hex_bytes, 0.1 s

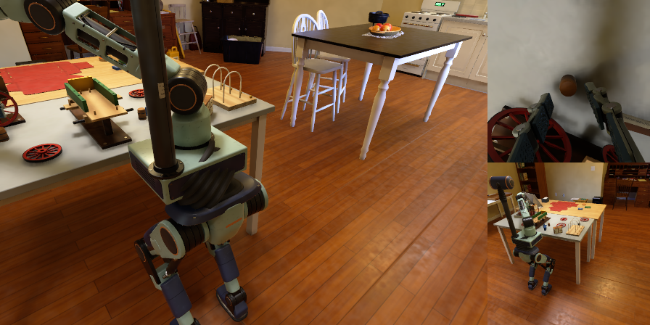R -797 408 877, 0 100 -1, -1 -1 -100, 51. Base. Camera 1320, 2 54 84, 100 -3 0

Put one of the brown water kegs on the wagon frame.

8018008A981780F820A19800800800
